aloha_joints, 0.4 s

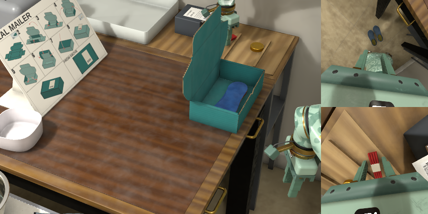R joints 88 82 -106 49 133 -77 -41, 370 -728 21, 1 1 -100, 41 -91 -1, 41. L joints 85 36 -78 121 113 -120 116, 447 118 116, 9 -1 -100, -12 -99 0, 38. Torso joints 212. Base. Camera 926 943 1101, -14 -76 -63, -98 19 -1
[1.488, 0.627, -1.364, 2.116, 1.971, -2.086, 2.023, 0.35, 1.541, 1.426, -1.858, 0.847, 2.324, -1.338, -0.710, 0.37, 0.212, 0.000, 0.000, 0.000]

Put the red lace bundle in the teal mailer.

[1.488, 0.626, -1.364, 2.116, 1.971, -2.087, 2.023, 0.35, 1.534, 1.424, -1.858, 0.845, 2.327, -1.332, -0.714, 0.12, 0.212, 0.000, 0.000, 0.000]
